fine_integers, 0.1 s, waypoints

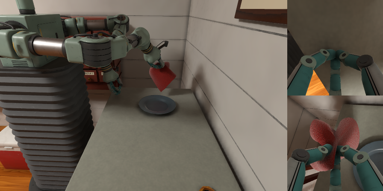R 645 104 211, 47 52 -71, -13 -75 -64, 0, tips 0 -13 147, 5 2 147, -5 4 147. L 385 90 40, 29 6 -96, 94 17 29, 0, tips 0 8 147, 7 -3 148, -6 -3 147. Camera 584 -812 500, -3 88 -47, 100 4 1
64496,10398,21100,-24009,3813,-5453,28,0,-1328,14651,479,221,14688,-458,366,14720,38539,9036,4019,18869,22504,3420,0,0,832,14707,650,-278,14752,-631,-308,14714

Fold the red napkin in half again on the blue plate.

64271,11691,18844,-24002,3814,-5469,3740,0,1501,12826,-2831,-1670,11581,2880,-1685,11489,38516,9082,4069,18862,22507,3416,0,0,531,14507,134,26,14452,-231,92,14414
